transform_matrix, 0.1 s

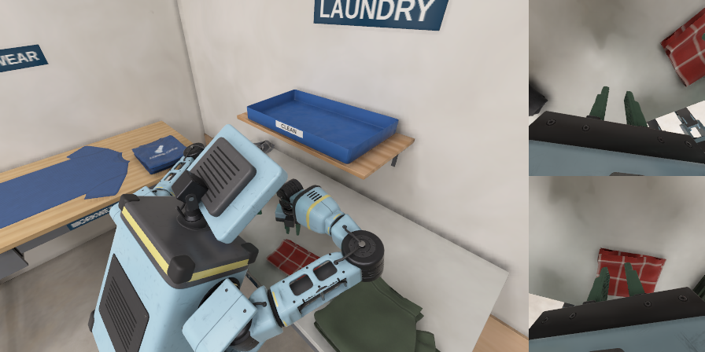R 465 -77 98, 9 1 -100, 51 -86 4, 28. L 451 98 112, 8 0 -100, -70 -71 -6, 29. Base. Camera -46 -519 860, 53 61 -59, 73 -69 -6
right matrix: 0.857 0.507 0.090 0.465 0.509 -0.861 0.006 -0.077 0.081 0.041 -0.996 0.098; gripper: 0.028
left matrix: 0.706 -0.703 0.081 0.451 -0.705 -0.709 -0.003 0.098 0.060 -0.055 -0.997 0.112; gripper: 0.029
base: 0.000 0.000 0.000

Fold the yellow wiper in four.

right matrix: 0.857 0.507 0.090 0.464 0.509 -0.861 0.005 -0.076 0.080 0.042 -0.996 0.098
left matrix: 0.707 -0.703 0.081 0.451 -0.705 -0.709 -0.004 0.099 0.060 -0.055 -0.997 0.112
base: 0.006 0.025 0.014
